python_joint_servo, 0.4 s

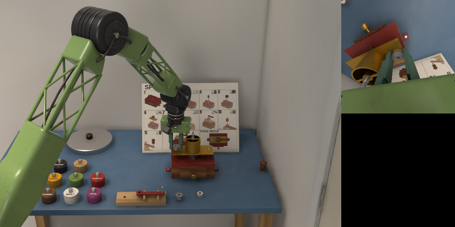R joints 2 38 101 0 41 -30, 861 -27 100, 0 0 -100, -47 88 0, 26. Torso joints 565. Base. Camera -285 -900 1002, 70 55 -46, 61 -79 -1
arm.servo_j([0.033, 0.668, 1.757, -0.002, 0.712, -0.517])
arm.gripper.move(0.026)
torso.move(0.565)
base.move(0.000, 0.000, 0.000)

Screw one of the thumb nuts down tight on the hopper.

arm.servo_j([0.032, 0.669, 1.757, -0.005, 0.713, 0.154])
arm.gripper.move(0.000)
